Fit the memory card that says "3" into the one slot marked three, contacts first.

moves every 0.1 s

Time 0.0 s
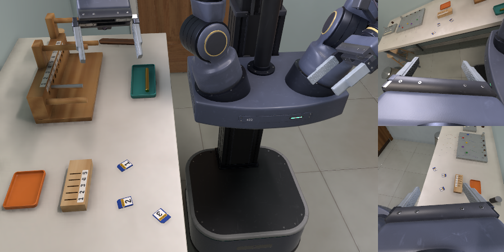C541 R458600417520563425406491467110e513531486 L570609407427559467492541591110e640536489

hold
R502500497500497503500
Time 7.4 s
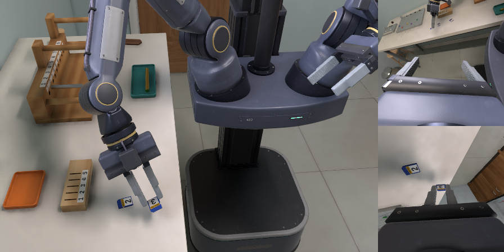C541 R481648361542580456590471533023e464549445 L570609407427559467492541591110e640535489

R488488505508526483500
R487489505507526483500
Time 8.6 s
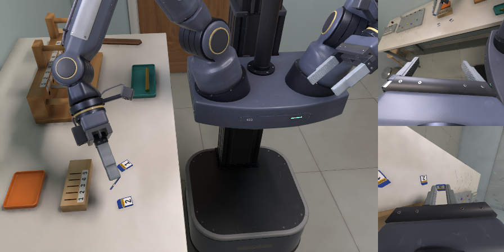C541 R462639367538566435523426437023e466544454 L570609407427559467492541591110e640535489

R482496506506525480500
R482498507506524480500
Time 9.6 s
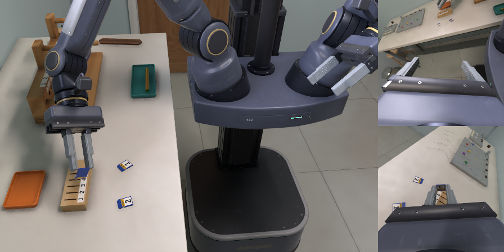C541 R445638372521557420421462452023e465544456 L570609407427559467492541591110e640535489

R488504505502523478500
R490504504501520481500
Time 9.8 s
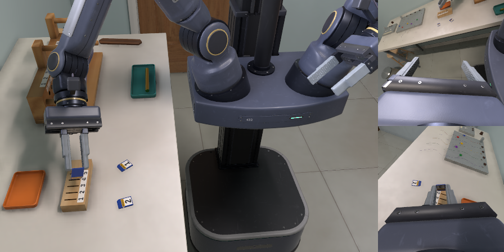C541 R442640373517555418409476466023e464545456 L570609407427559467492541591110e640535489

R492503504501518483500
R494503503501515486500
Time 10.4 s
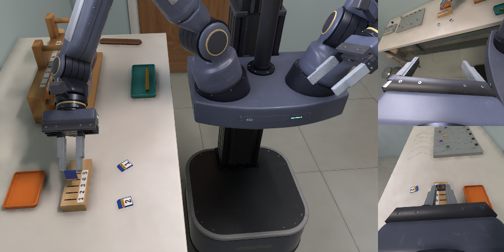C541 R438643374509553416401499488023e462546455 L570609407427559467492541591110e640535489

R497508502
R500504501500500500500
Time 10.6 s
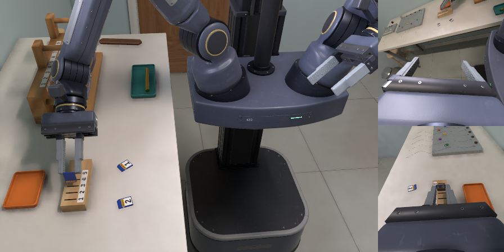C541 R437645375509553416401499488023e461548454 L570609407427559467492541591110e640535489

hold
hold
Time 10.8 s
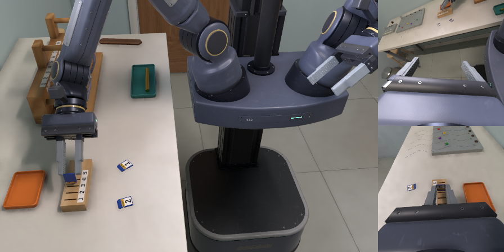C541 R437646375509553416401499488023e461548454 L570609407427559467492541591110e640535489

hold
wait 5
R500500501
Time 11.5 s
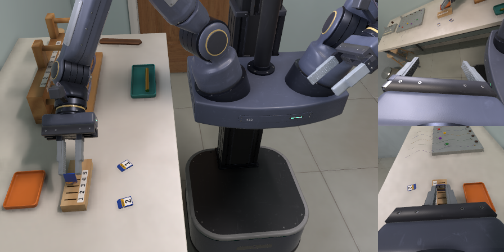C541 R437646375509553416401499488023e461548454 L570609407427559467492541591110e640535489

R500501502500501500500
R501503502
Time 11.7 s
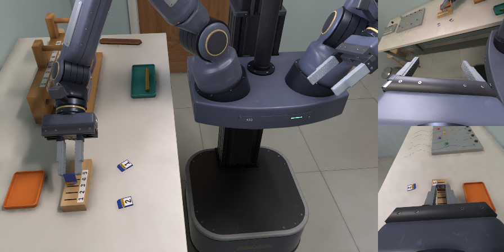C541 R437646375509553416401499489023e460548454 L570609407427559467492541591110e640535489

R501503501
R501503501
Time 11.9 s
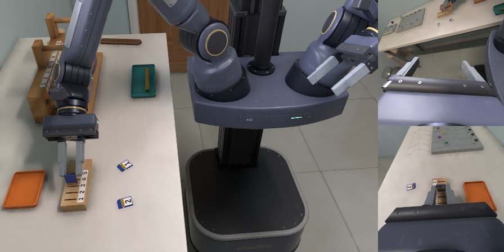C541 R437647375509553416401499489023e460548453 L570609407427559467492541591110e640535489

R500502501
R501502501
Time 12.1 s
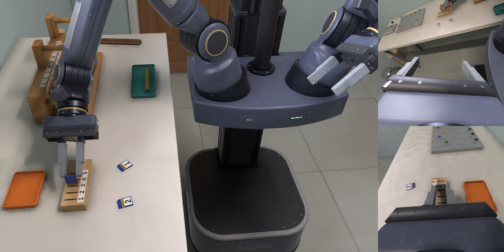C541 R437648375509553416401499489023e460549453 L570609407427559467492541591110e640535489

R501502500
R501502501
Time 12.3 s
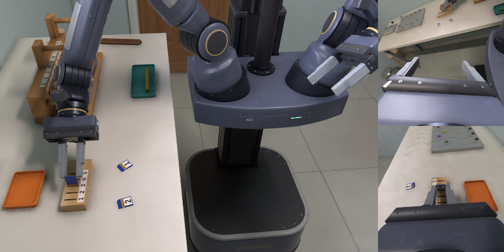C541 R437648375509553416401499489023e459549453 L570609407427559467492541591110e640535489

R500502501
R500502501
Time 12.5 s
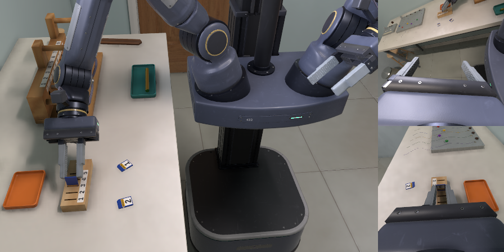C541 R437649375509553416401499489023e459549453 L570609407427559467492541591110e640535489

R500503500
R500503501
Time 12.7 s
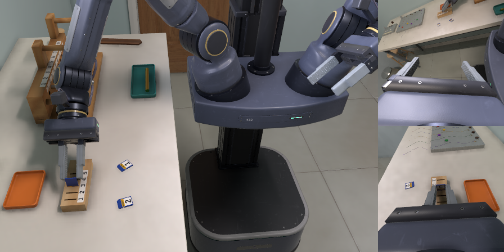C541 R437650375509553416401499489023e459550452 L570609407427559467492541591110e640535489

R500504501
R501503501
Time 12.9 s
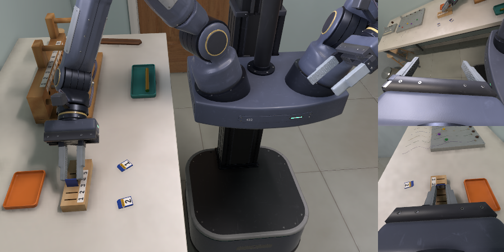C541 R437651375509553416401499489023e458550452 L570609407427559467492541591110e640535489

R501503501
R501502501
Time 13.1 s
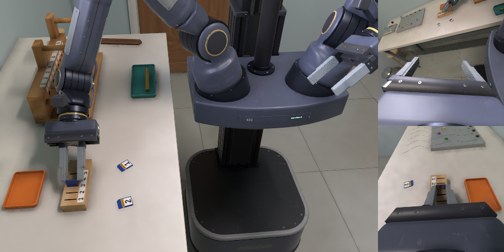C541 R437651375509553416401499489023e457551452 L570609407427559467492541591110e640535489

hold
R500500500
hold
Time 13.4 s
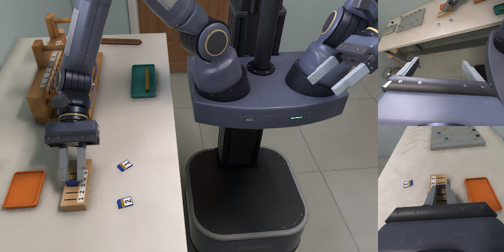C541 R437652375509553416401499489023e457551452 L570609407427559467492541591110e640535489

hold
hold
R501499501500500500515
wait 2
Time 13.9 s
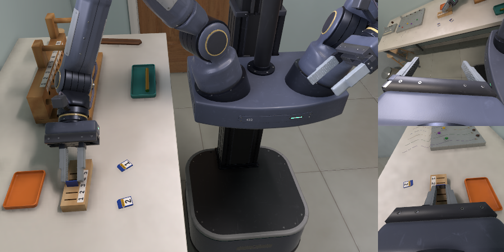C541 R437652375509553416401499489023e457551452 L570609407427559467492541591110e640535489

hold
hold
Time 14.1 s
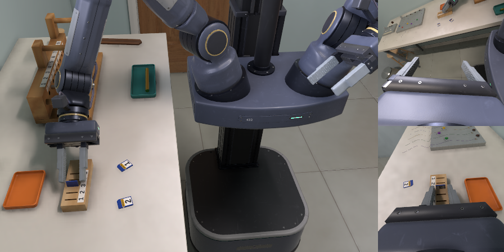C541 R437652375509553416401499489032e457551452 L570609407427559467492541591110e640535489

hold
R500497501
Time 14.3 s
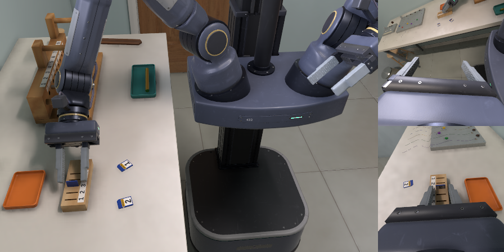C541 R437652375509553416401499489038e457551452 L570609407427559467492541591110e640535489

R500491502
R500483503500500501506
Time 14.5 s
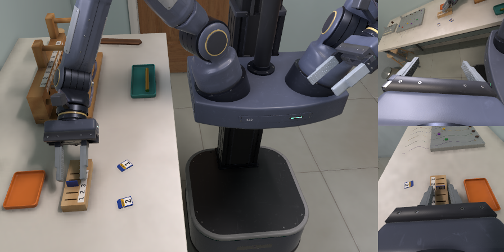C541 R437650375509553416401499489038e458551452 L570609407427559467492541591110e640535489

R501475506
R500468509500500500512
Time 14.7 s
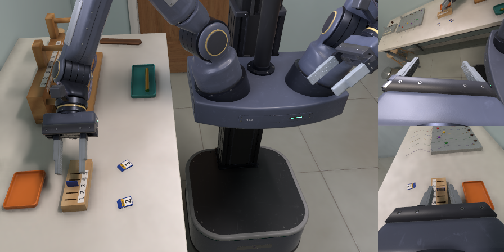C541 R437646376508554416401498489038e461548454 L570609407427559467492541591110e640535489

R500464513
R500466514
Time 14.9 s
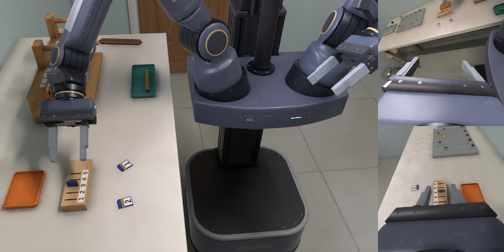C541 R436637379509554416401499489050e466544458 L570609407427559467492541591110e640535489

R499471514
R499480511
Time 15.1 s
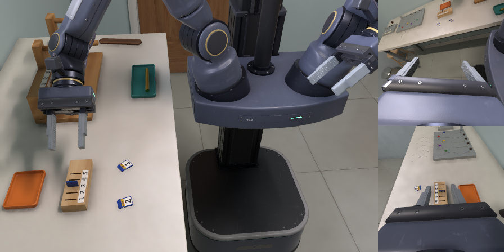C541 R436632382508554416401499489050e470540461 L570609407427559467492541591110e640535489

R500491506
hold
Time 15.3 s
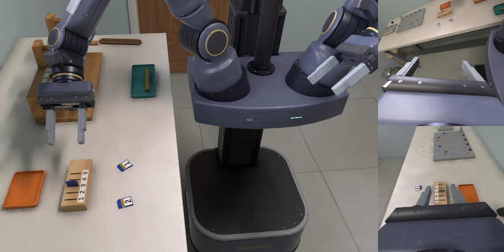C541 R436630383509554416401499489050e472539462 L570609407427559467492541591110e640535489

hold
hold
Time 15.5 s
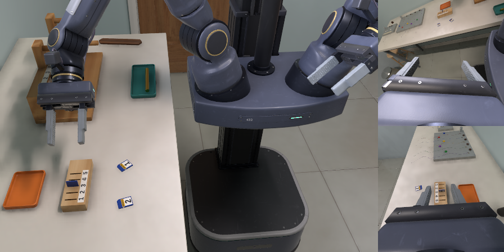C541 R436630383509554416401499489050e472539462 L570609407427559467492541591110e640535489

hold
hold
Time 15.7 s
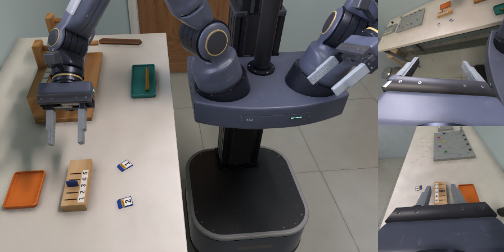C541 R436631383509554416401499489050e472539462 L570609407427559467492541591110e640535489

hold
hold
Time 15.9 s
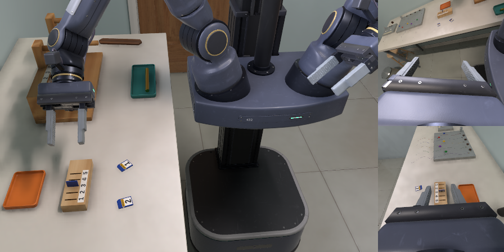C541 R436631383509554416401499489050e472539462 L570609407427559467492541591110e640535489

done
